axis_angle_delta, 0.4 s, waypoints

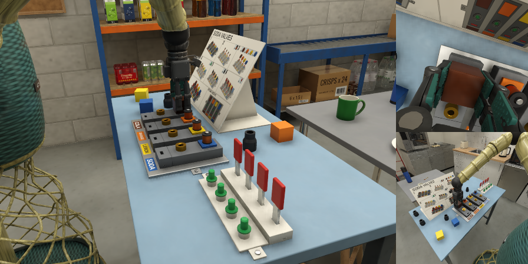R 636 -43 66, 1 -1 -100, 4 -100 1, 47. Base. Camera 444 -998 405, 23 88 -42, 96 -27 -4

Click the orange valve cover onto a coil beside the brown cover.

position: 0.0 0.1 0.2; rotation: 0.88 0.48 -0.01 0.7; gripper: 6.2
